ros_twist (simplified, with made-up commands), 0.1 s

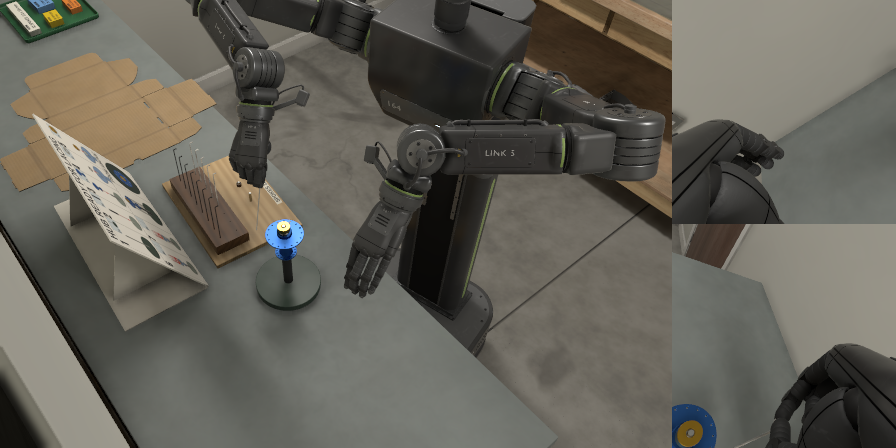R 487 -118 309, 0 0 -100, 89 46 0, 0, tips 15 32 90, 16 42 92, 5 37 55, -8 36 48, -18 35 44. L 546 159 346, 0 0 -100, -100 0 0, 81, tips 13 10 103, 18 -89 104, 3 -90 105, -11 -90 102, -24 -88 86. Base. Camera 1070 479 1155, -52 -39 -76, -60 80 0

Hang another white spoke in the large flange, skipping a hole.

right_twist: {linear: {x: -0.054, y: 0.014, z: -0.023}, angular: {x: 0.00, y: 0.00, z: 0.00}}
right_gripper: {position: 0.000}
right_thumb: {thumb_x: 0.000, thumb_y: 0.000, thumb_z: 0.000}
right_index: {index_x: 0.000, index_y: 0.000, index_z: 0.000}
right_middle: {middle_x: 0.000, middle_y: 0.000, middle_z: 0.000}
right_ring: {ring_x: 0.000, ring_y: 0.000, ring_z: 0.000}
right_little: {little_x: 0.000, little_y: 0.000, little_z: 0.000}
left_twist: {linear: {x: 0.000, y: 0.000, z: 0.000}, angular: {x: 0.00, y: 0.00, z: 0.00}}
left_gripper: {position: 0.081}
left_thumb: {thumb_x: 0.000, thumb_y: 0.000, thumb_z: 0.000}
left_index: {index_x: 0.000, index_y: 0.000, index_z: 0.000}
left_middle: {middle_x: 0.000, middle_y: 0.000, middle_z: 0.000}
left_ring: {ring_x: 0.000, ring_y: 0.000, ring_z: 0.000}
left_little: {little_x: 0.000, little_y: 0.000, little_z: 0.000}
cmd_vel: {linear: {x: 0.000, y: 0.000}, angular: {z: 0.00}}
